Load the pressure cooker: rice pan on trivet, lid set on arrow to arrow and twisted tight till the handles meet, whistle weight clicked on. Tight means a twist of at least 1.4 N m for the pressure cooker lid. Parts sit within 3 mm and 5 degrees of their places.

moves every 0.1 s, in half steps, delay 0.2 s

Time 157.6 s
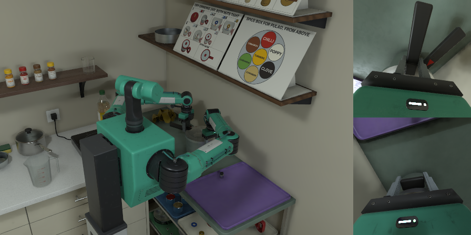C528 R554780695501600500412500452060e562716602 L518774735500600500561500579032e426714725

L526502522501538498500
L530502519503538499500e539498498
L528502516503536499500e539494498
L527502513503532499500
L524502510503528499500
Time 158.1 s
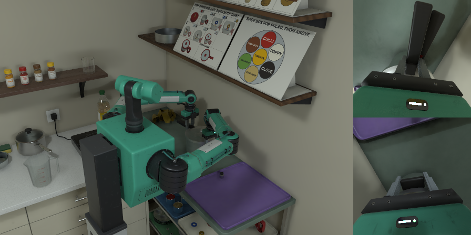C528 R554780695501600500412500452060e562716602 L524774741500600500583500556032e433713725

R501498498 L519502506503520499500
L514502503503514499500
hold
hold
hold
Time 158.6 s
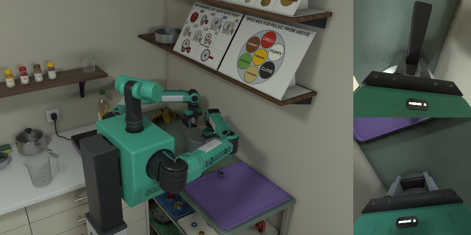C528 R554780695501600500411500455060e562716602 L528774744500600500590500543032e437713724

hold
L501496498501500498500
hold
hold
R499498496
L499494497501500498500
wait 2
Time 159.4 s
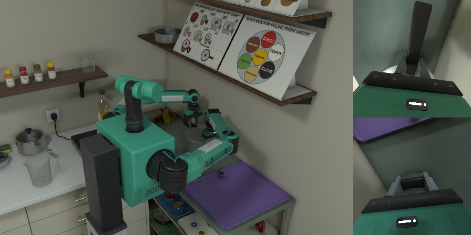C528 R554780695501600500411500454060e562716602 L528774744500600500590500544032e437713724

hold
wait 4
R499498496500494500525 L499494497501500498515
L501500496502504501500
R497498497 L503504497502510501500
L503506497
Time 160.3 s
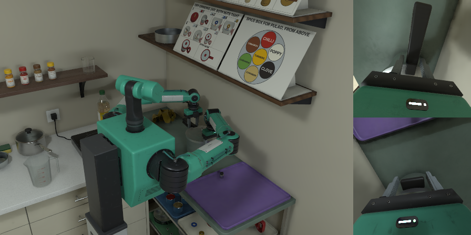C528 R554780695501600500412500453085e562716602 L528774744500600500590500543047e437713724

L501502496500504500500
R499488496 L499490497
R500472494 L497472501
R508454475 L501450490
R518442447 L509430467
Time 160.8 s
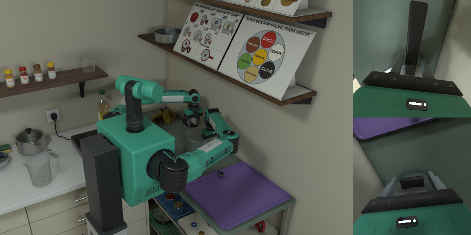C528 R554778695501600500412500452085e562714602 L529773744500600500592500540047e437713724

R527440420 L519430439
R532448407 L529444415
R534456402499502502500 L533462403500502500500e531484496
R532462399 L534476400e538486494
R532466399 L534488400500502500500
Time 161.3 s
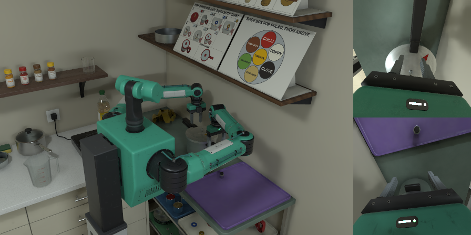C528 R560765679501600500412501452085e576708589 L533759731500600501592500539047e439709724

R532468399 L536498396
R535472398 L537506397
R535474398499502502500 L537512398500502500500
R535476398 L537520398e559510482
R533478397 L534526400e562510479
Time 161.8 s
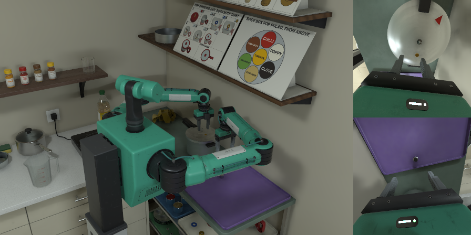C528 R570757651500600500412500453085e593703560 L544759702500600501593500538047e453708721

R534478395 L533534403e561518476
R534480395 L532540405e560526474
R536482396 L534544408498502499500e563524471
R535486398497502501500 L533548410
R535486398 L530554413500502500500
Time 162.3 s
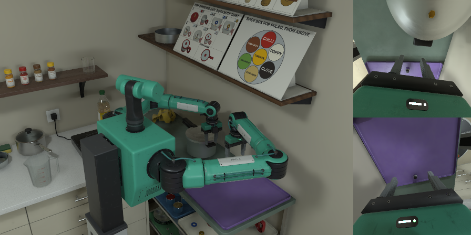C528 R579752624500600501412500453085e599701532 L553768677500600500593500537047e468712715

R532486399 L529556415
R532492399 L528560419501502498500
R532496401500502500500 L527562420
R526500418e483498418 L522552436
R517502443 L515536456
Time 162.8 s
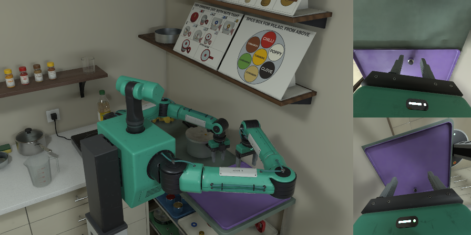C528 R589750598500600500411500454085e597702505 L561784655500600501593500536047e483722705

R508502471 L505520479
R499500489 L500508494
hold
R497498501
hold
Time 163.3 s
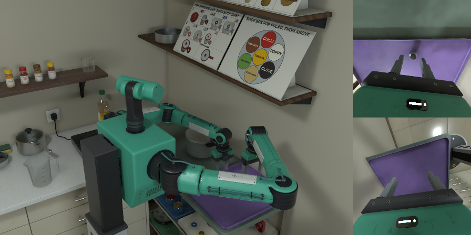C528 R591750589500600500411500455085e595702496 L564790649500600501593499536047e487725701

hold
R496498501
R494498504 L495498502
hold
hold
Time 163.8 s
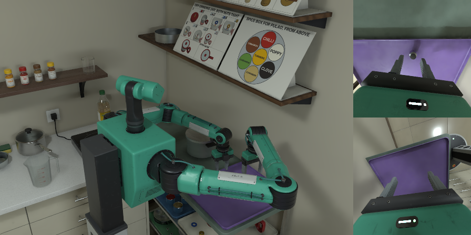C528 R591751589500600500411500455085e595702496 L564790649501600501593499535047e487725702

hold
L497500501
L502510501
L504520499499500502500
L503536497e508516488
L501548498e506520489
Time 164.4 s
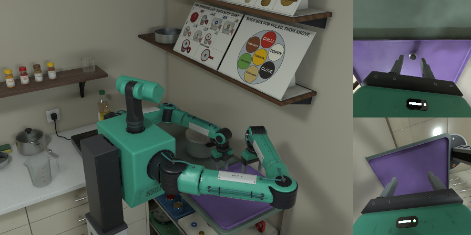C528 R591750590500600500411500455085e595702497 L564791649500600501593499536047e487726701

L498544499
L497530501
L497514501
hold
hold
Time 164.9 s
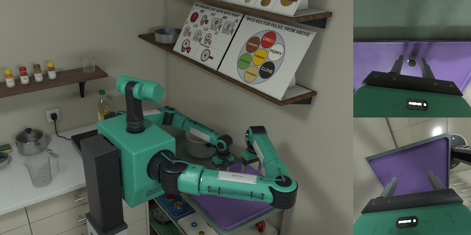C528 R591750590500600500411500455085e595702497 L565801649499600500593500535047e488731699

hold
L498498499498500499460
L498498499498500499460
L496498501500500500464
hold
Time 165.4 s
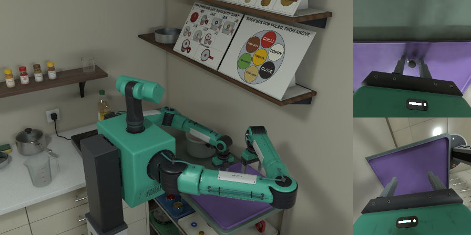C528 R591750590500600500411500455085e595702497 L565801649500600499594500535024e488731699

L497488501
L497470501
L493448514
L484426535
L476418557e466454537
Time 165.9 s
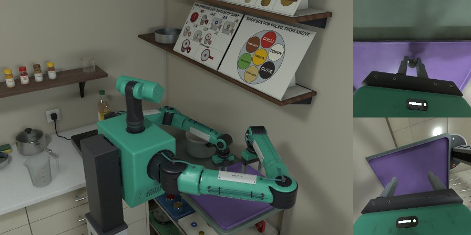C528 R591751590500600500411500455085e595702497 L564796650500600500594500535023e487728701

L470420574e456452542
L467430584e450456542
L466436588500500500500
L465440590
L464444593
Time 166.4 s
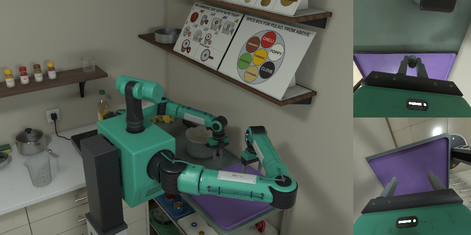C528 R591751590500600500411500455085e595702497 L557777669500600500594500535023e474717712

L463450595
L465450596
L463456597e448472522
L463460597500500500500
L462464599
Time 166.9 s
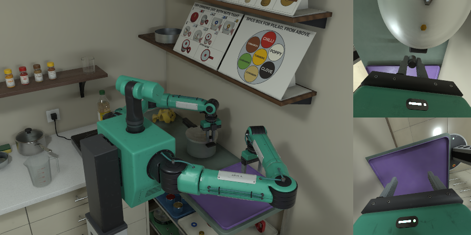C528 R591750590500600500411500455085e595702497 L549764694500600500594500535023e459710719

L462472599
L468482586
L477494562
L486500535
L494500513
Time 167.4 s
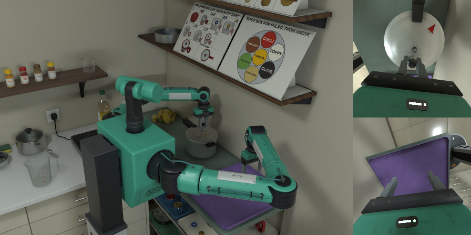C528 R591750590500600500411500455085e595702497 L541758717500600499594500535023e447708723

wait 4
L499498497
hold
hold
hold
L498502499
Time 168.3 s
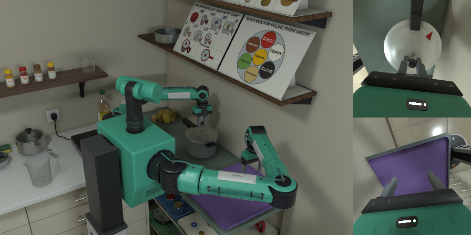C528 R591750590500600500411500455085e595702497 L540759719500600500594500535023e447708723

L498506499
L498508499
L500510500
L501510498
L499510497
L498510499e503502499
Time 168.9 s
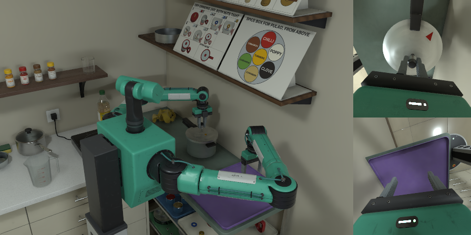C528 R591750590500600500411500455085e595702497 L540761719500600500594500535023e447709723

L498510499e503500499
L498510499
L498510499
L498508499
L496508499
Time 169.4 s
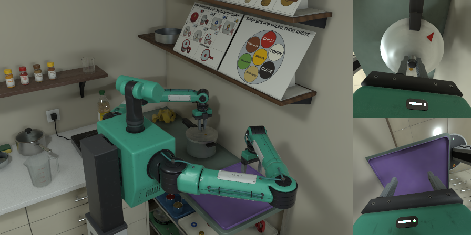C528 R591750590500600500411500455085e595702497 L541764719500600500594500535023e447710723

L496508499
L496508499
hold
hold
L496502499
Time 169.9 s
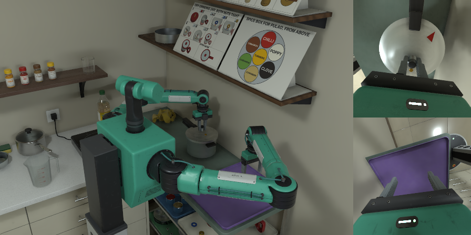C528 R591750590500600500411500455085e595702497 L541765719500600500594500535023e447710723

L496498499
L496496499
hold
hold
L496496499500500500527
hold
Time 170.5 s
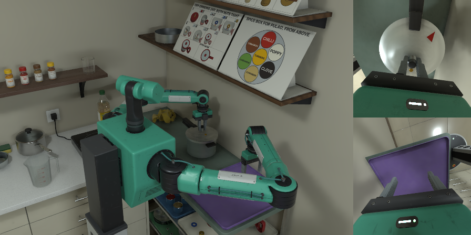C528 R591750590500600500411500455085e595702497 L541765719500600500594500535023e447710723

hold
L498498499
L498496499
L498482499
L497460497
L490430492
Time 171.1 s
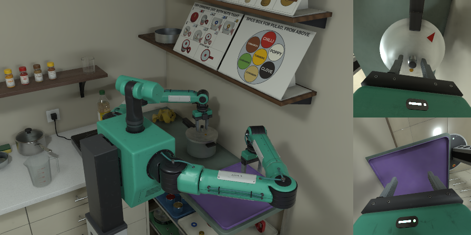C528 R591750590500600500411500455085e595702497 L540765719500600500594500535050e447710723

Re501500504 L478408484e490460503
L463402473
L445412462
L430440451
L422466444500500500500
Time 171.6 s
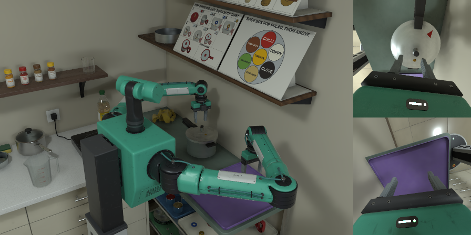C528 R591750590500600500411500455085e595702497 L535745715500600500594500535050e441701724

L436492453
L458510469
L480512485
hold
hold
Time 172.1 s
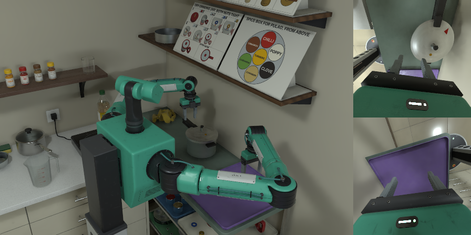C528 R591750590500600500411500455085e595702497 L520740705501600500594499535050e431701725

hold
hold
hold
hold
L498500499
hold
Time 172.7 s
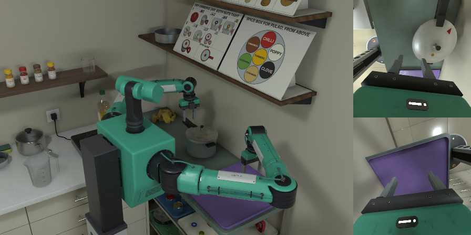C528 R591750590500600500411500455085e595702497 L520740704500600500594500535050e431701725

hold
hold
hold
hold
hold
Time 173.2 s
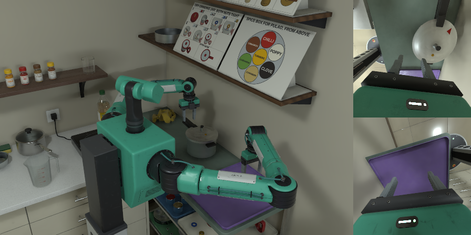C528 R591750590500600500411500455085e595702497 L520740705500600500594500535050e431702725

hold
hold
hold
hold
hold
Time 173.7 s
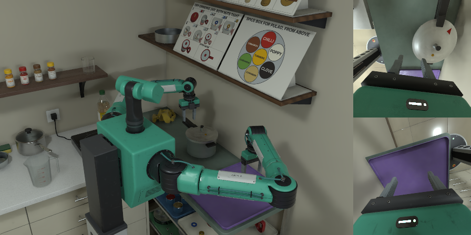C528 R591750590500600500411500455085e595702497 L520740705500600500594500535050e431702725

done
